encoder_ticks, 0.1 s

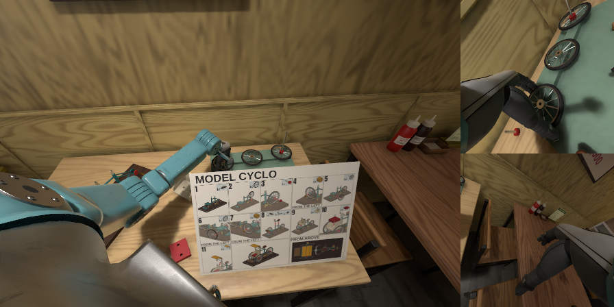R joints 43 56 -17 115 53 -91 30, 496 -354 318, 0 0 -100, 100 0 0, 96, tips 15 -12 123, 21 106 124, 4 106 125. L joints 28 26 -13 72 15 -57 19, 562 387 32, -3 5 -100, -97 -22 2, 93, tips 15 10 123, 21 -98 126, 4 -97 125. Torso joints 353. Base. Head 34 46. Camera 119 45 651, 58 39 -71, 56 -83 0
2534,2688,1853,3351,2649,1014,2385,96,15,-12,123,21,106,124,4,106,125,2363,2347,1902,2868,2214,1398,2265,93,15,10,123,21,-98,126,4,-97,125,353,0,0,2048,2438,2567

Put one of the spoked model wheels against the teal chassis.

2534,2688,1854,3352,2649,1014,2385,96,15,-12,123,21,106,124,4,106,125,2363,2354,1906,2896,2218,1372,2267,77,15,-11,127,20,-83,126,4,-90,125,353,0,0,2048,2438,2567
